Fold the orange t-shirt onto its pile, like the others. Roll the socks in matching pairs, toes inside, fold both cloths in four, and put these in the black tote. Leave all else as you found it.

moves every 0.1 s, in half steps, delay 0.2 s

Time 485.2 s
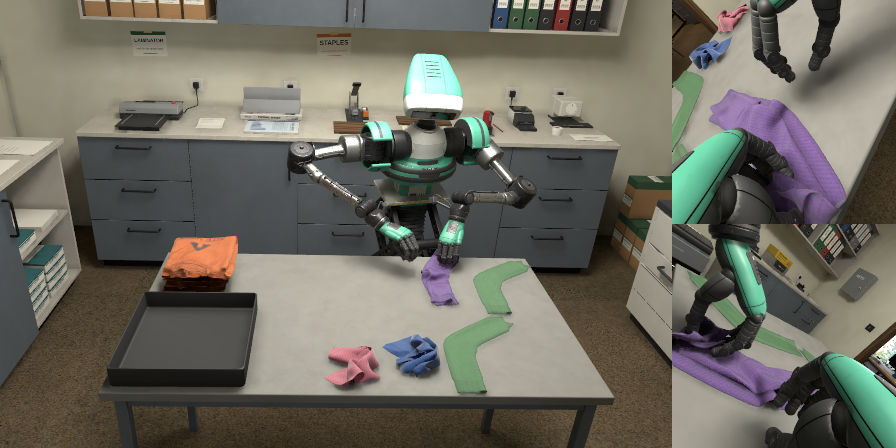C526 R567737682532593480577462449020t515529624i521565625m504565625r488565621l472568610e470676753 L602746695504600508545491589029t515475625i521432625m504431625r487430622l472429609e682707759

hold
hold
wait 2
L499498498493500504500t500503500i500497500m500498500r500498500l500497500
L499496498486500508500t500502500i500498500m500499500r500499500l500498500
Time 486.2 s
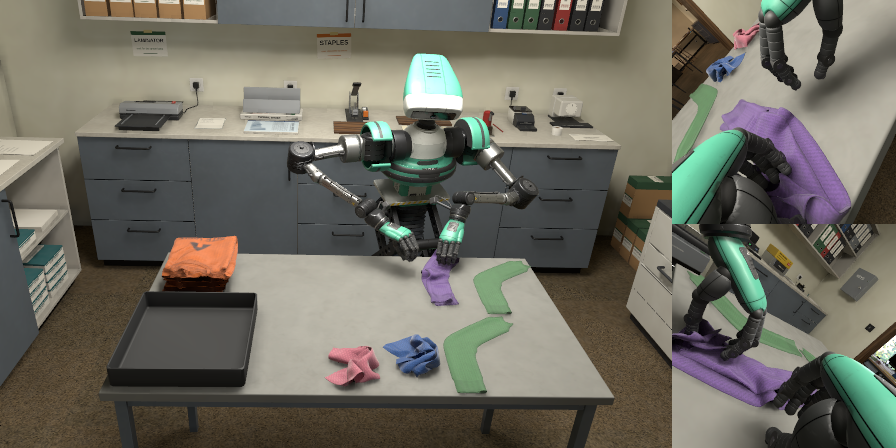C526 R567737682532593480577462449020t515529624i521565625m504565625r488565621l472568610e470676753 L601745694499600498546502589043t515482625i521424625m504424625r487424622l472422609e684709762

L505494509473500514500
L504492507472500515500t500501500i500499500l500499500
L504494507472500515500
L504494507473500514500t500502500i500499500m500499500r500499500l500499500
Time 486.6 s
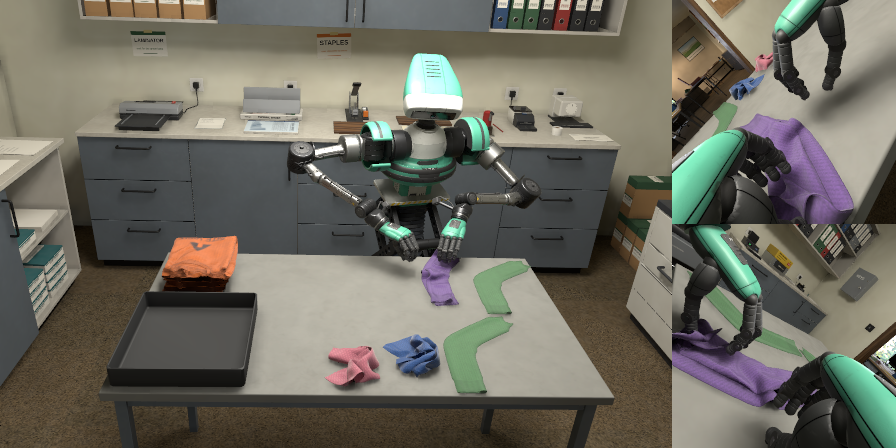C526 R567737682532593480577462449020t515529624i521565625m504565625r488565621l472568610e470676753 L602743695488597477544526586046t515483625i521423625m504422625r487422622l472420609e691712771

L501494506473500514500i500499500l500499500
L501494506475500513500t500499500i499500500m500501500r500502500l500502500
L504498507484500508500t500493499i500503500m500502500r500506500l500506500
L503500505491500505500t500497500i500502500r500502500l500501500
